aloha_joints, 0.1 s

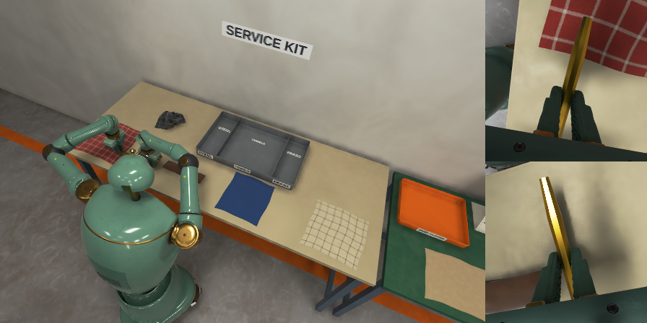R joints 130 -21 -103 66 -93 97 -125, 461 177 50, 0 0 -100, 4 100 0, 13. L joints 115 77 -78 119 151 -135 5, 445 370 86, 0 0 -100, 100 2 0, 13. Torso joints 156. Base. Camera -242 -561 1287, 59 19 -78, 38 -92 7
[2.012, 1.343, -1.357, 2.081, 2.643, -2.356, 0.091, 0.12, 2.267, -0.365, -1.789, 1.145, -1.616, 1.695, -2.180, 0.12, 0.156, 0.000, 0.000, 0.000]

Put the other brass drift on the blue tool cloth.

[2.017, 1.321, -1.361, 2.097, 2.644, -2.347, 0.124, 0.00, 2.281, -0.307, -1.778, 1.232, -1.619, 1.689, -1.999, 0.00, 0.157, 0.000, 0.000, 0.000]
